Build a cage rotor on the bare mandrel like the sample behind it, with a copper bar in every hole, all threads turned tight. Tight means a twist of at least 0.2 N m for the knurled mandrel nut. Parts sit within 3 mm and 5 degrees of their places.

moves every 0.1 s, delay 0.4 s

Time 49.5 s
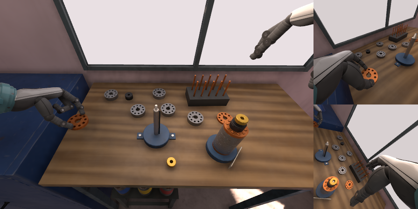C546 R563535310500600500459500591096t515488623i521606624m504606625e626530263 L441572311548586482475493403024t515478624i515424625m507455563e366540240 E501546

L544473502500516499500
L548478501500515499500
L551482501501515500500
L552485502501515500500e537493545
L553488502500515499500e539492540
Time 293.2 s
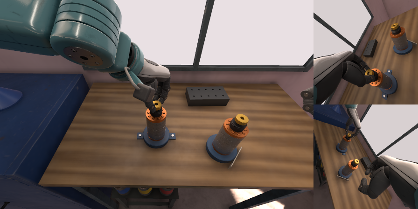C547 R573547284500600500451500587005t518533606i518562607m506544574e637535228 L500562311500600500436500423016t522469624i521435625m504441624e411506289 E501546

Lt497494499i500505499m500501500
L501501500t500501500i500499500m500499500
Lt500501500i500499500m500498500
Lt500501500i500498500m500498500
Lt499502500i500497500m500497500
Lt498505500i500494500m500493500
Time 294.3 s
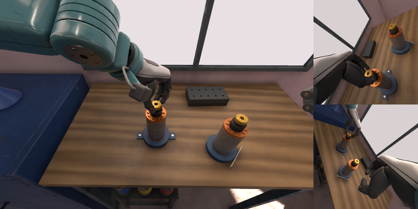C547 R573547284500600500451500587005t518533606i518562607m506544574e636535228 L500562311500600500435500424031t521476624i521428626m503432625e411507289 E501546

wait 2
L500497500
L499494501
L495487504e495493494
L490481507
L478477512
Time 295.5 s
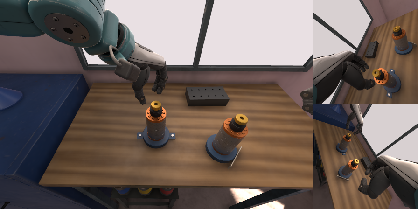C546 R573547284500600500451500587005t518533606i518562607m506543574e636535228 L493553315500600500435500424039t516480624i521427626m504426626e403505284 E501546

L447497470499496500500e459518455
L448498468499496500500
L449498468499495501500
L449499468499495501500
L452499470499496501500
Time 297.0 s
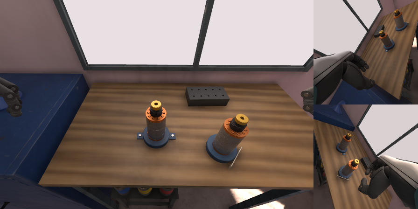C547 R573547284500600500451500587005t518533606i518562607m506543574e636535228 L429546285501600500448501414038t516480624i521427626m504426626e365536230 E501546

hold
hold
hold
hold
hold
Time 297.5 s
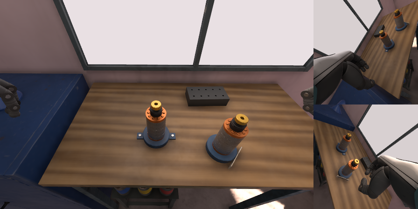C547 R573547284500600500451500587005t518533606i518562607m506543574e636535228 L429546285501600500448500414038t516480624i521427626m504426626e365536230 E501546

hold
hold
hold
hold
hold
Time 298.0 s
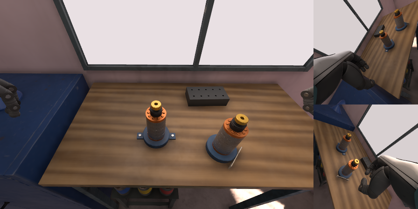C547 R573547284500600500451500587005t518533606i518562607m506544574e636535228 L429546285501600500448500414038t516480624i521427626m504426626e365536230 E501546

done
